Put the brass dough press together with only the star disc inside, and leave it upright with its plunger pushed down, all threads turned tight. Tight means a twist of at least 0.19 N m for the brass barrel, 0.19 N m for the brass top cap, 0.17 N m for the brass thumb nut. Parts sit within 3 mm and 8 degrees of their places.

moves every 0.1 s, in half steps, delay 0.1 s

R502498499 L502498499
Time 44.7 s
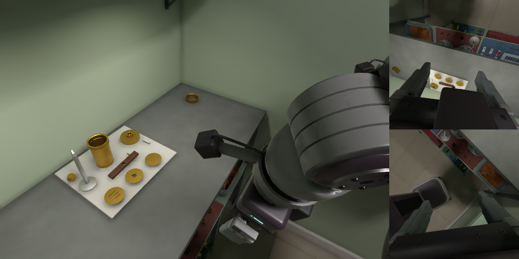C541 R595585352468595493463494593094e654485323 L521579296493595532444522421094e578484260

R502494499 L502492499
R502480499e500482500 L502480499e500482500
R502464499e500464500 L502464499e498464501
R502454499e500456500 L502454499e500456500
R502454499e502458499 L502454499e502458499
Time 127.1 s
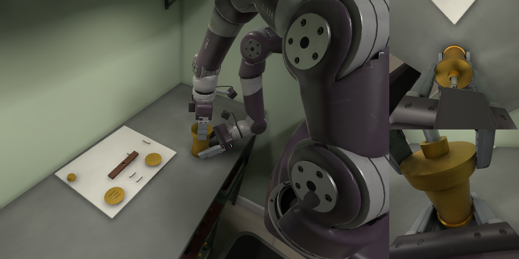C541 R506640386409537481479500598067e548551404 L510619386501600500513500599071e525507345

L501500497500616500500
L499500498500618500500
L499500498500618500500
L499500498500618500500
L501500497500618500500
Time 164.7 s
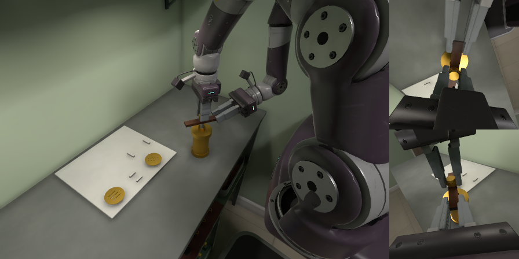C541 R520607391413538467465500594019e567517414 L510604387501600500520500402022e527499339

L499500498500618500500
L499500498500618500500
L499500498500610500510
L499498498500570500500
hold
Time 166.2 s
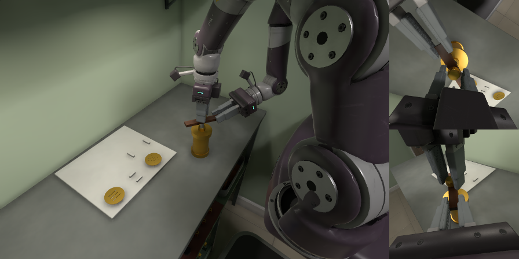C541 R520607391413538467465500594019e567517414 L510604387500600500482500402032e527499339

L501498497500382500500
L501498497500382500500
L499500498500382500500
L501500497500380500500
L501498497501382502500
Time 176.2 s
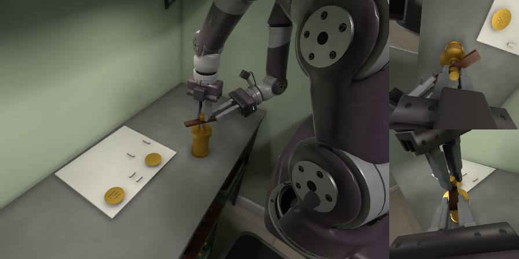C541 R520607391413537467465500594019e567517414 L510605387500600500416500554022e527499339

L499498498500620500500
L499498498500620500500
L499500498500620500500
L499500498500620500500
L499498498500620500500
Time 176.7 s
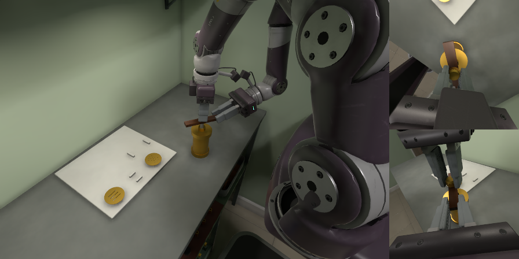C541 R520607391413538467465500594019e567517414 L510605387500600500512500599022e527499339

L499498498500618500500
L499498498500618500500
L499498498500620500500
L499498498500620500500
L499498498500618500500
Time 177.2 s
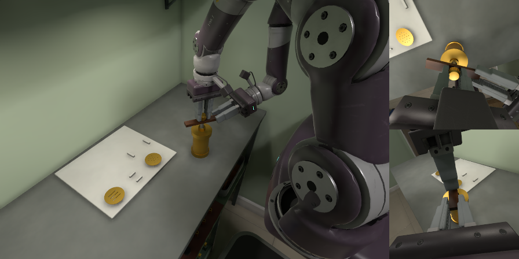C541 R520607391413537467465500594019e567517414 L510605386500600500595499531022e527499339

L499498498500618500500
L500498500500618500500
L500498500500618500500
L501498497501618502500
R501498497500500500500 L501500497501618502500
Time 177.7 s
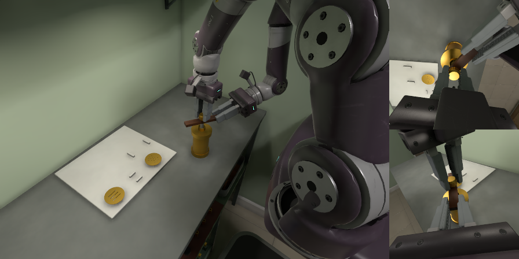C541 R520607391413537467465500594019e567517414 L510605387500600500569500428022e527499339

L499498498500618500500
L499498498500618500500
L501500497500618500500
L501500497500618500500
L501498497500618500500
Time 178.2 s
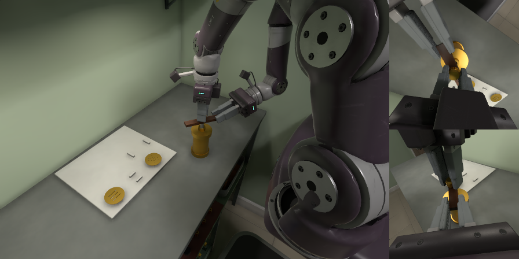C541 R520607391413538467465501594019e567517414 L510605387500600500465500406022e527499339

L501498497500610500510
L501498497500570500500
hold
hold
L499500498500492500500
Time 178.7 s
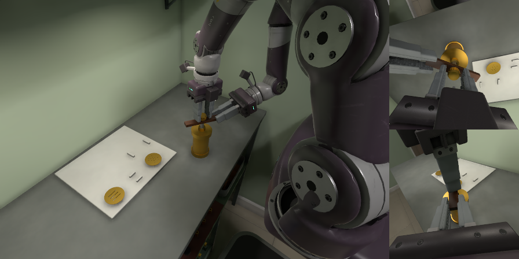C541 R520607391413538467465501594019e567517414 L510605387500600500416500446032e527499339

L499500498500454500500
L501498497500412500500
L501498497500392500500
L501498497501390502500
L501498497501390502500
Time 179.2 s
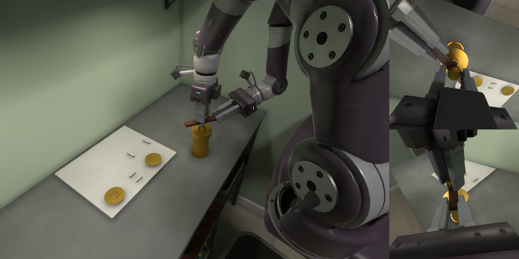C541 R520607391413538467465501594019e567517414 L510605387500600500467500406032e527499339

L501498497500390500500
L499498498500390500500
L499498498500392500500
L501498497500392500500
L501500497500390500500
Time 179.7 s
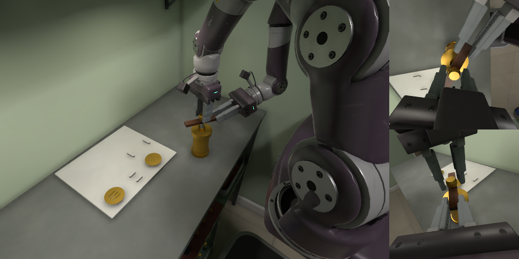C541 R520607391413538467465501594019e567517414 L510605387500600500564500423032e527499339

L501500497501390502500
L501498497501390502500
L501498497500390500500
L501498497502390499500
L499498498502390499500
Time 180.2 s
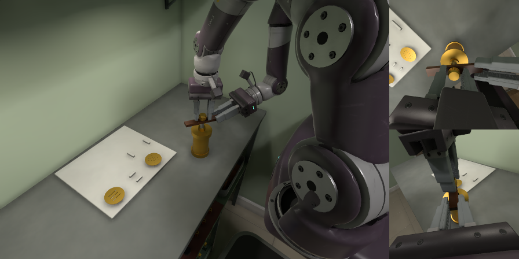C541 R520607391413538467465501594019e567517414 L510605387500600500598500518032e527499339

L499498498500392500500
L501498497500392500500
L501498497500390500500
L501498497500390500500
L501500497500390500500
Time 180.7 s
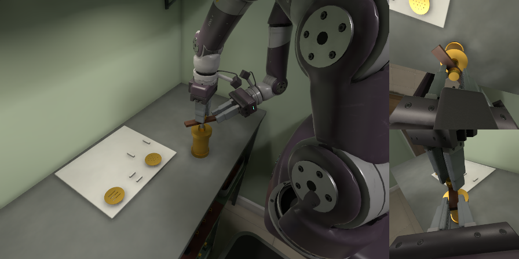C541 R520607391413538467465501594019e567517414 L510605386500600500535500594032e527499339

L501498497501390502500
L501498497501390502500
L501498497503392501500
L499498498502390499500
L499498498500390500500
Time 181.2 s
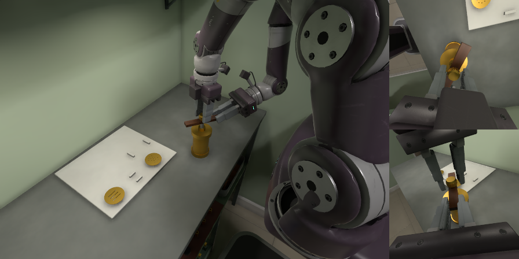C541 R520607391413538467465501594019e567517414 L510605386500600500436500577032e527499339

L501500497500390500500
L501500497501392502500
L501498497501398502500
L501498497500436500500
L501498497500478500500
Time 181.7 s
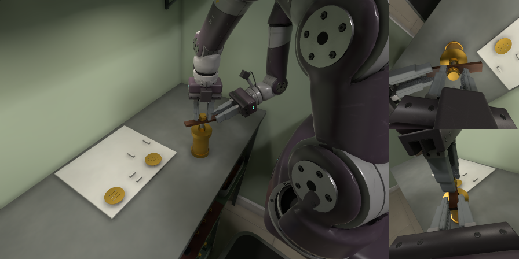C541 R520607391413538467465501594019e567517414 L510605386500600500400500490032e527499339

hold
hold
L499498498500502500467
hold
hold
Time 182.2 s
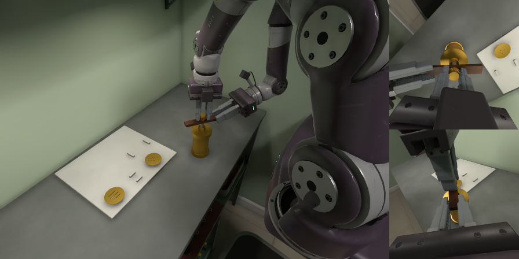C541 R520607391413537467465500594019e567517414 L510605386500600500401500487023e527499339

hold
L499498498500508500500
L499498498500546500500
L501498497500588500500
L501498497500608500500
L499498498500614500500
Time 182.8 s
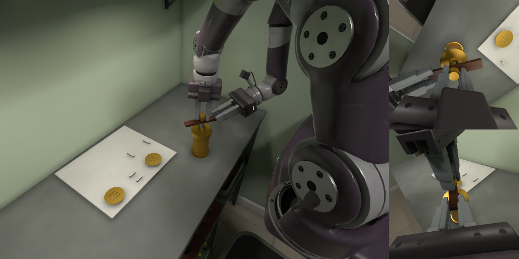C541 R520607391413537467465501594019e567517414 L510605386500600500402500521023e527499339

L499498498500612500500
L499498498500612500500
L501498497500612500500
L501498497499612498500
L501498497499612498500
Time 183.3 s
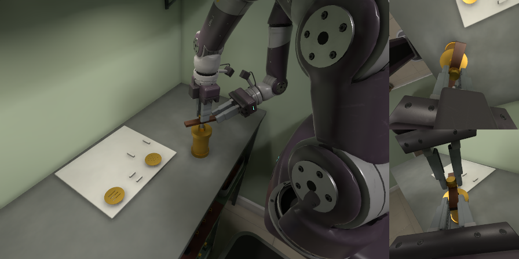C541 R520607391413537467465500594019e567517414 L510605386500600501471499596023e527499339

L499498498500612500500
L499498498500610500500
L501498497500612500500
L501498497500612500500
L501500497500612500500
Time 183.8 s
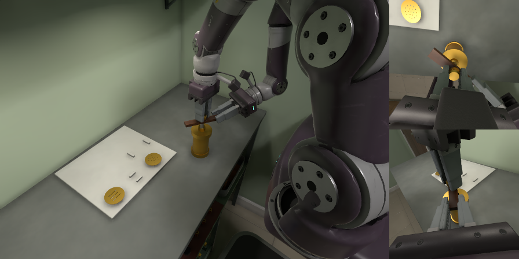C541 R520607391413537467465500594019e567517414 L510605387501600501569499572023e527499339

L501500497501612502500
L499500498501612502500
L499500498498612501500
L499500498498614501500
L499498498501614502500
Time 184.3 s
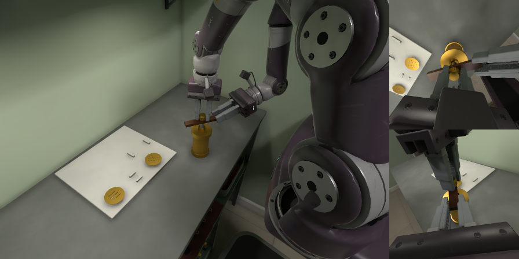C541 R520607391413537468465500594019e567517414 L510605387501600500597499475023e527499340

L501498497501612502500
L501498497500612500500
L499498498500610500500
L499500498500596500500
L501498497500576500500
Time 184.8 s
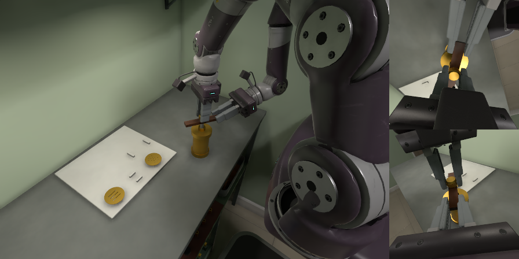C541 R520607391413538468465500594019e567517414 L510605387500600500526500403023e527499340

L501498497500556500500
L501498497502540499500
L501498497502522499500
hold
hold
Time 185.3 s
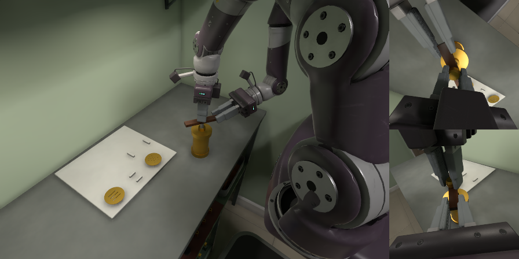C541 R520607391413538468465500594019e567517414 L510605387500600500479500402022e527499339

L501498497500522500500
L501498497500544500500
L501498497500552500500
L501498497500552500500
L501498497500552500500
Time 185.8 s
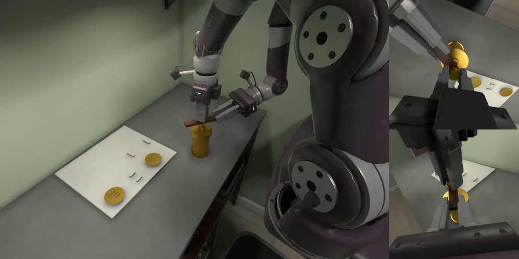C541 R520607391413538468465500594019e567517414 L510605387500600500455500411022e527499339

L501498497500548500527
L501498497500532500500
hold
hold
R501498497500502500531 L499494498
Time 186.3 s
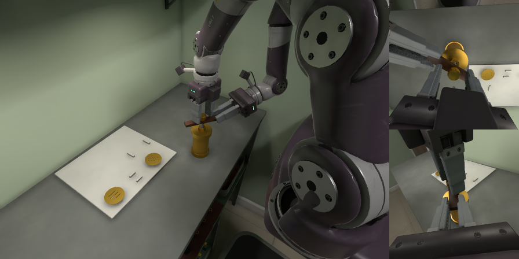C541 R520607391413538467465500594019e567517414 L510605387500600500428500430049e527499339

L501474496500498500500
L504450492503490501520
L509434478514464504500
R504498499 L516430461525434504500
R520494503 L519444447530416502500
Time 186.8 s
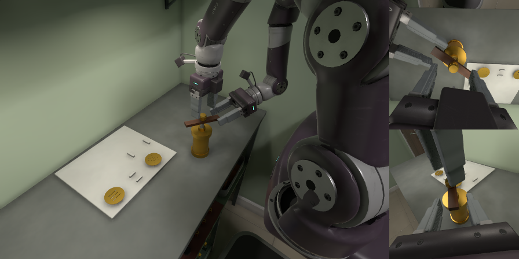C541 R520607391413538468466501594050e567517414 L511596385499600505438503422069e530492333

R537490510500498500500 L521462444533412497500
R555486519 L518476455530426494500
R566484524 L512486468521446493500
R554488521500500500500 L507494483511470496500
R537490515
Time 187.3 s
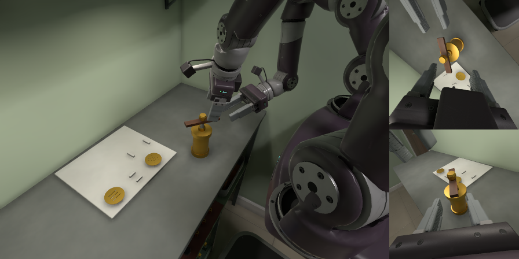C541 R531604395413538467465500594050e579514420 L515586373490595528502528404069e538481311

R519494506500500500500
hold
hold
hold
L501498497
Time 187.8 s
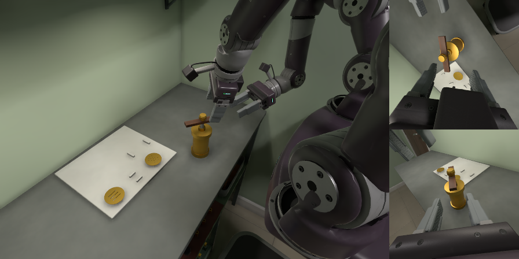C541 R536603397413537468465500594050e584513422 L515586372489595529506530405069e538481310

hold
hold
R501500496
hold
hold
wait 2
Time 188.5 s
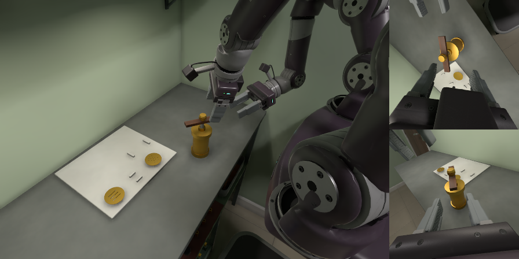C541 R536603397413537467465500594050e584514422 L515586372489595529506530405069e538481310

hold
hold
hold
hold
hold
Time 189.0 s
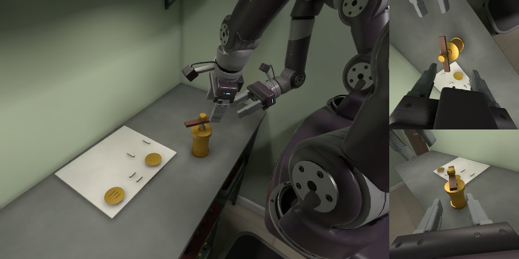C541 R536603397413537467465500594050e584513422 L515586372489595529506530405069e538481310

done
